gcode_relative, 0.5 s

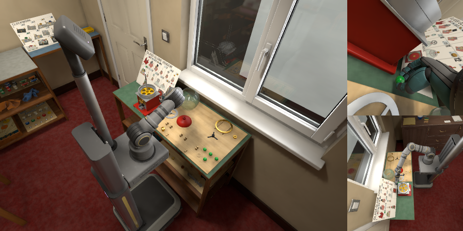R 491 298 843, 0 0 -100, 33 94 0, 17, tips 13 22 104, 20 52 106, 5 52 105. Base. Camera -232 -569 1920, 46 49 -74, 73 -68 0

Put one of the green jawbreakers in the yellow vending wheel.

G91 G1 X0.1 Y0.5 Z0.0 A0.0 B0.0 C0.0 S1.6
M100 (thumb) -0.1 1.0 -0.8
M100 (index) -0.2 -1.3 -0.8
